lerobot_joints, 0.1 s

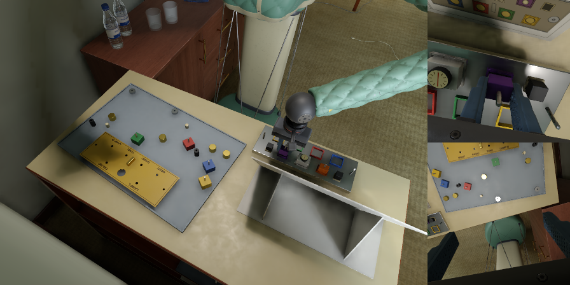R joints 115 35 -93 100 -68 97 -114, 736 -80 1365, 0 0 -100, 0 -100 0, 110. L joints 91 69 -118 120 75 -66 58, 605 393 875, 1 0 -100, 7 -100 0, 29. Torso joints 759. Camera 1184 457 1660, -49 -30 -82, -53 85 1
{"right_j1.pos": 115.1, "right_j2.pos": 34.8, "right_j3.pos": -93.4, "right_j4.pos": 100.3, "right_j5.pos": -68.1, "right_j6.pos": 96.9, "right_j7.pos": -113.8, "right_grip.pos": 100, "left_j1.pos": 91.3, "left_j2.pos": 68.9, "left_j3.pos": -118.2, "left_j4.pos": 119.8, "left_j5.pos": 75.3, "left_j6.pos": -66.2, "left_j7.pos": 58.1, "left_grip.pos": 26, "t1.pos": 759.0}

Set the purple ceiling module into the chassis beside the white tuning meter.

{"right_j1.pos": 115.1, "right_j2.pos": 34.8, "right_j3.pos": -93.4, "right_j4.pos": 100.3, "right_j5.pos": -68.1, "right_j6.pos": 96.9, "right_j7.pos": -113.8, "right_grip.pos": 100, "left_j1.pos": 91.1, "left_j2.pos": 68.8, "left_j3.pos": -118.2, "left_j4.pos": 119.7, "left_j5.pos": 75.1, "left_j6.pos": -66.0, "left_j7.pos": 58.1, "left_grip.pos": 1, "t1.pos": 759.0}
